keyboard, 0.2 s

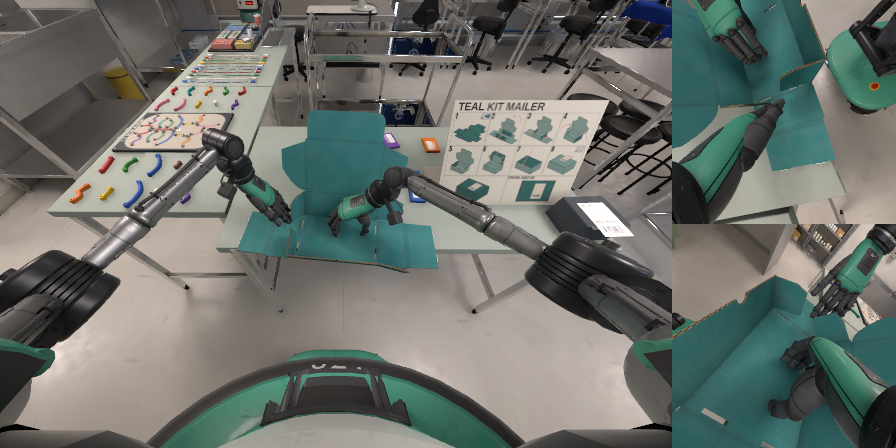R 40 545 362, -1 100 -6, -100 0 4, 60, tips 13 9 124, 21 85 125, 4 82 124, -12 86 121, -27 86 110. L -230 490 376, -50 86 -9, -85 -50 -17, 28, tips 56 -104 74, 27 -143 98, 4 -151 105, -18 -145 97, -40 -122 85. Base. Head 0 50. Camera 1342, 0 81 59, 100 0 0

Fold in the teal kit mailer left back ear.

L> d22 f1 s15 q6 z2 index 0 -1 -3
